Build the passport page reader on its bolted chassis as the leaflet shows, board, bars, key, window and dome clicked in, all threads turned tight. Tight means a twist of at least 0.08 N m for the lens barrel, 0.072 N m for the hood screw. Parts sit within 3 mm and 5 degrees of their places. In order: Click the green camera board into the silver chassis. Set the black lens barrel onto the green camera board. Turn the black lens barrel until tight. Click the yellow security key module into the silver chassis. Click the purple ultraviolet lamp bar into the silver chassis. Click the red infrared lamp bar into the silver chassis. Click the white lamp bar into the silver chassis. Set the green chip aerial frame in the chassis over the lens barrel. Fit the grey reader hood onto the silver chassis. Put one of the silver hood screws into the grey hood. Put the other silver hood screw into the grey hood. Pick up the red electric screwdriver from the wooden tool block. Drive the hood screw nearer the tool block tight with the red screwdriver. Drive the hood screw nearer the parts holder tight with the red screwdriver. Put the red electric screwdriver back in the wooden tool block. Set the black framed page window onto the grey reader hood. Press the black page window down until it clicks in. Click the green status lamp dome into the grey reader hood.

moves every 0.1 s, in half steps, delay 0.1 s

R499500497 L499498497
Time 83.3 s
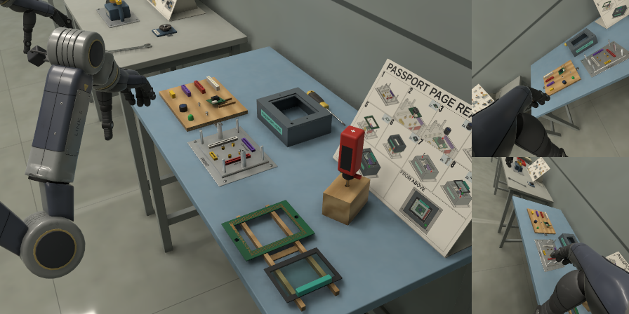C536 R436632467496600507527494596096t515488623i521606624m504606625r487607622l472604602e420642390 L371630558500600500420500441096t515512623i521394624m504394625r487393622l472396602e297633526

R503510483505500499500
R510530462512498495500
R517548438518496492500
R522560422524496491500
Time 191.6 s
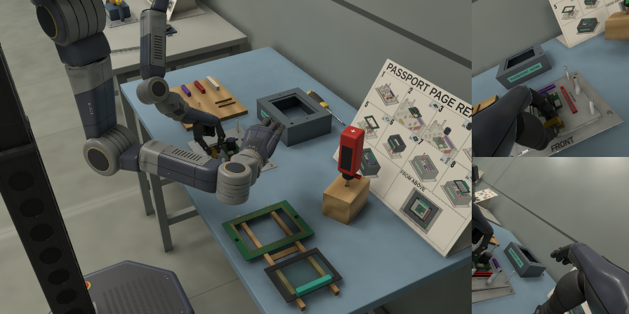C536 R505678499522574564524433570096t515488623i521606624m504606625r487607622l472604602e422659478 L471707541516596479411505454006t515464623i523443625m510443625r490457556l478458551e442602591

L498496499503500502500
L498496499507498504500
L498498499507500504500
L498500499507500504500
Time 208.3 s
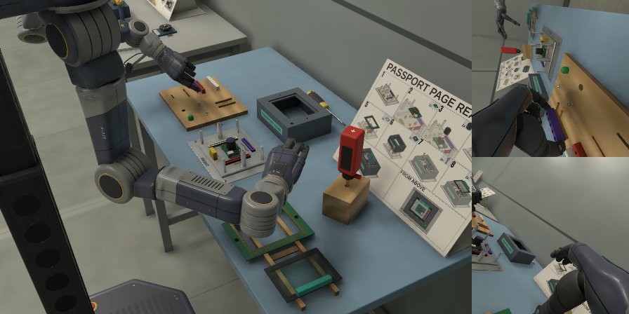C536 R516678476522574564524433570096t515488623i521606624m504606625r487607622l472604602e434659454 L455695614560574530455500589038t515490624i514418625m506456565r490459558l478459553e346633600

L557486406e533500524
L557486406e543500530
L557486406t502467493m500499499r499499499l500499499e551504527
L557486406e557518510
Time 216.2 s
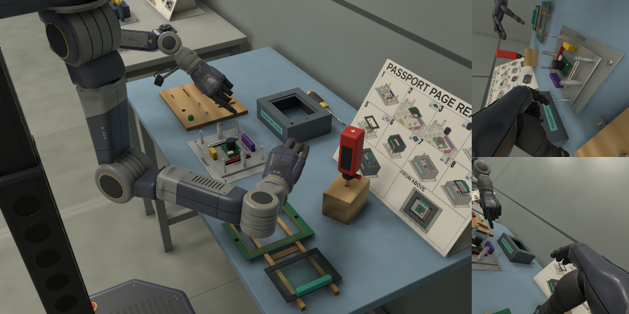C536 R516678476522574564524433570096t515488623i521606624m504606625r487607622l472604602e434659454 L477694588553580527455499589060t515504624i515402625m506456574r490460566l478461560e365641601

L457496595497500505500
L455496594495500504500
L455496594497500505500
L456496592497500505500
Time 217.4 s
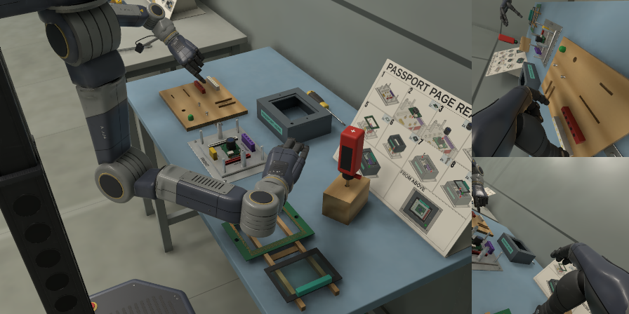C536 R516678477522574564524433570096t515488623i521606624m504606625r487607622l472604602e434659455 L453699639546586522456501590060t515504624i515402625m506456574r490460566l478461560e362631611

hold
hold
L498498499
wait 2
L501498498
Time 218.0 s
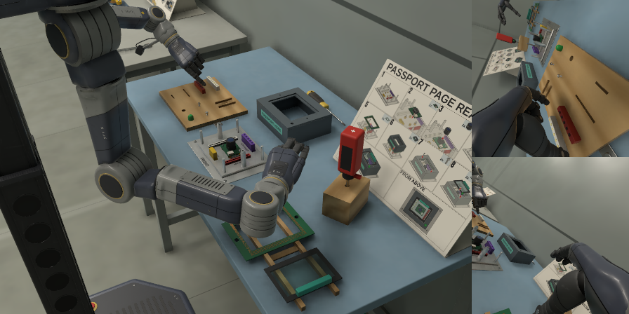C536 R516678477522574564524433570096t515488623i521606624m504606625r487607622l472604602e434659455 L453700639545586522456500590060t515504624i515402625m506456574r490460566l478461560e363631611

hold
hold
hold
L498516499
L499534497
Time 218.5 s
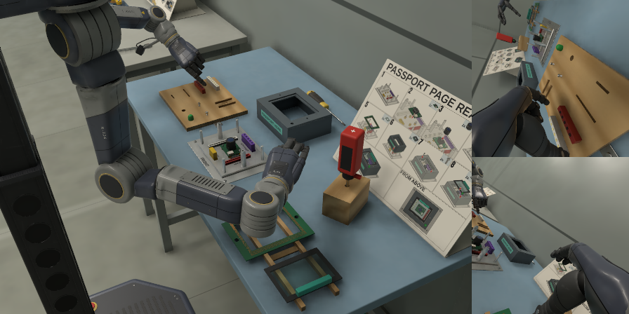C536 R516678476522574564524433570096t515488623i521606624m504606625r487607622l472604602e434659455 L453700639545586522456500590060t515504624i515402625m506456574r490460566l478461560e363632611

L499538497
L499532497
L498518499
hold
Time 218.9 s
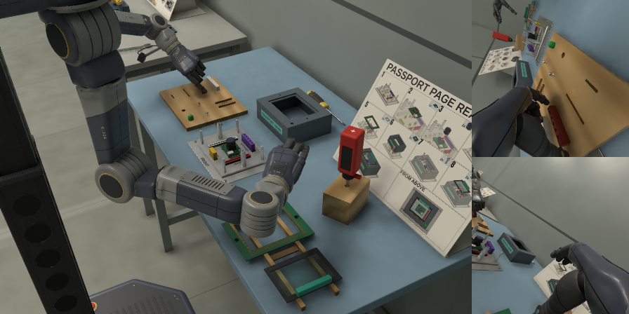C536 R516678477522574564524433570096t515488623i521606624m504606625r487607622l472604602e434659455 L453708639545586522456500590060t515504624i515402625m506456574r490460566l478461560e366634609

hold
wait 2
Lt500496500i500505500
Lt500488500i500512500
Li500512500
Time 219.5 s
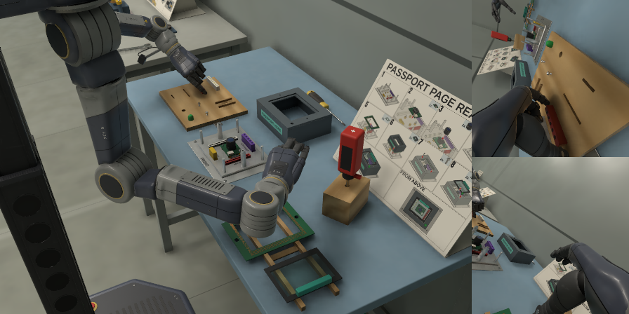C536 R516678477522574564524433570096t515488623i521606624m504606625r487607622l472604602e434659455 L453708639545586522456500590052t515499625i515408625m506456574r490460566l478461560e366634609

Lt500489500i500511500
Li500511501m500500499r500500499l501500499
Lt501478499i502523499m500500497r500500497l501500497
L499496497t502467497i503533496
L498488499m500500497r500500497l501500497
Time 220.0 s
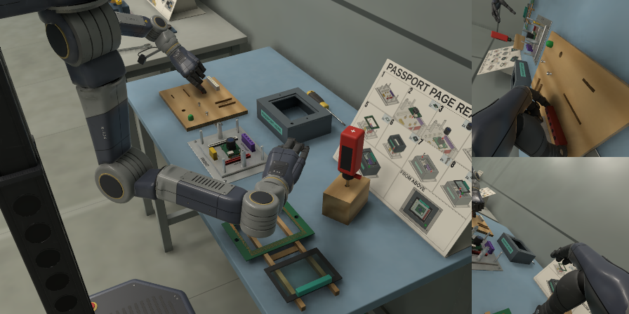C536 R516678476522574564524433570096t515488623i521606624m504606625r487607622l472604602e434659455 L453708639545586522456500590048t515497624i515412626m506456572r490460564l479461558e366634609

L498476496500502500500t502465496i502534495m500500497r500500497l501499497
L504456481500508500500m500500497
L511440460500516500500m500500497r500500497l500500498e487486506
L519452430500530500500m500500497l500500498e500492507
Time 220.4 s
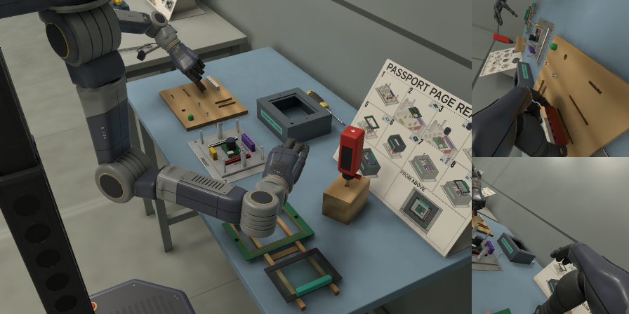C536 R516678477522574564524433570096t515488623i521606624m504606625r487607622l472604602e434659455 L454701637546586520459500591047t515496624i514412625m506456568r490460561l479460555e363632611

L527474409500540500500m500500497r500499497l500500498
L531486398500546500500
L532488396500546500500m500499498l500499498
L532488396500546500500
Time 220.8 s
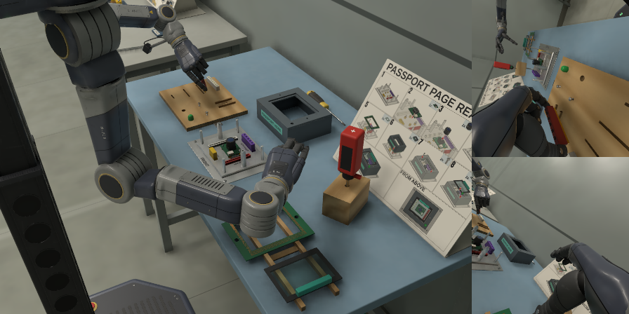C536 R516678476522574564524433570096t515488623i521606624m504606625r487607622l472604602e434659455 L461695617550586506489500599047t515496624i514412625m506456565r490460558l479460553e369631613

L531488398500546500500t501466496m500499498r500499499l500499499
L531488398500546500500
L532488396498546499500
L532488396498546499500i504534495r499499499l500499500
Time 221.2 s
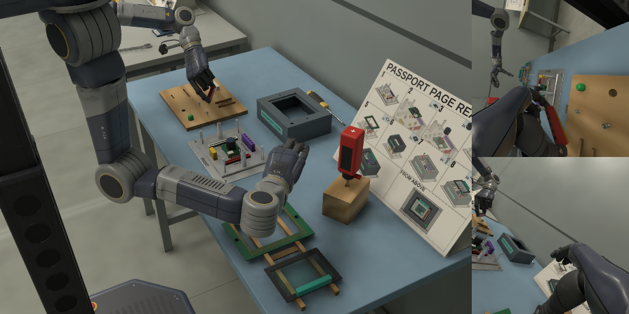C536 R516678476522574564524433570096t515488623i521606624m504606625r487607622l472604602e434659455 L468693594549586489523500597048t515496624i514412625m506455563r490459557l478459551e382629615

L533488399500544500500
L533488399500544500500
L532488396500546500500
L534486397500546500500
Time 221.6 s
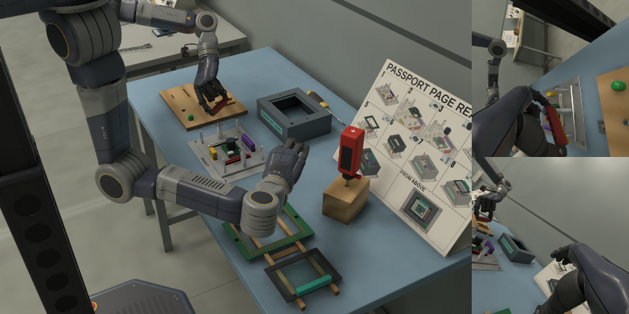C536 R516678476522574564524433570096t515488623i521606624m504606625r487607622l472604602e434659455 L476691571542587473555500584048t514496624i516412626m506455563r490458556l478458551e402627614

L534486397498544499500
L534490397498544499500
L533500399500544500500
L529528410500538500500
